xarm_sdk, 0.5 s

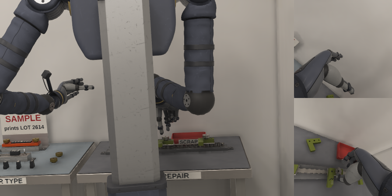R 420 -132 86, 0 0 -100, 85 -53 0, 23, tips 15 20 124, 15 73 125, 6 43 75, -10 40 66, -21 39 59. L 456 159 278, 39 -92 6, -91 -40 -11, 96, tips 15 12 123, 21 -106 124, 4 -106 125, -13 -107 122, -28 -104 102. Camera -1419 22 527, 98 -5 -17, -6 -100 -6
right.set_servo_cartesian([419.7, -132.5, 86.1, 180.0, -0.2, 57.8])
right.set_gripper_position(204)
right.move_thumb(15.0, 20.1, 124.3)
right.move_index(15.0, 73.0, 125.3)
right.move_middle(6.1, 43.4, 74.5)
right.move_ring(-10.0, 40.1, 66.3)
right.move_little(-21.0, 39.0, 59.2)
left.set_servo_cartesian([456.2, 159.0, 277.7, -63.4, -82.7, 176.8])
left.set_gripper_position(850)
left.move_thumb(15.0, 12.0, 123.1)
left.move_index(21.1, -105.6, 124.2)
left.move_middle(4.0, -106.2, 125.3)
left.move_ring(-12.6, -106.9, 121.5)
left.move_little(-28.1, -104.4, 102.2)

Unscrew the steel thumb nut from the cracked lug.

right.set_servo_cartesian([420.5, -133.7, 87.2, 179.9, -0.2, 38.7])
right.set_gripper_position(200)
right.move_thumb(15.2, 20.6, 124.8)
right.move_index(15.5, 73.7, 125.5)
right.move_middle(6.0, 43.5, 74.7)
right.move_ring(-10.1, 40.2, 66.7)
right.move_little(-20.6, 39.0, 59.1)
left.set_servo_cartesian([456.5, 158.6, 277.7, -63.6, -82.7, 177.0])
